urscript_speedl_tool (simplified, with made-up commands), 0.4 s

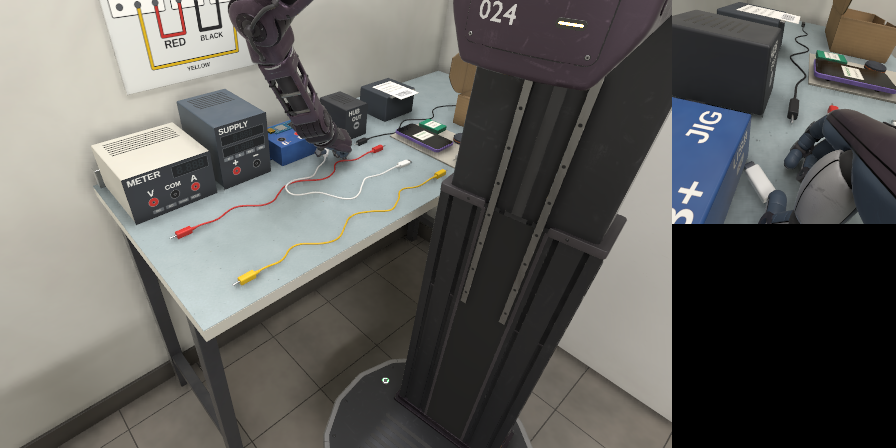R -6 533 959, -24 87 43, 87 0 49, 12, tips 14 22 89, 14 57 90, 5 36 62, -8 33 55, -18 33 49. Base. Camera 1322, 1 62 78, 100 -2 0

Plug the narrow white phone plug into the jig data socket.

speedl(in_tool([0.005, -0.014, 0.021, -0.34, -0.01, 0.59]), a=5)
rq_move(220)
set_thumb([0.000, -0.001, 0.003])
set_index([0.000, -0.001, 0.002])
set_middle([0.000, 0.000, 0.000])
set_ring([0.000, 0.000, 0.000])
set_little([-0.001, 0.000, 0.003])
set_base([0.000, 0.000, 0.000])
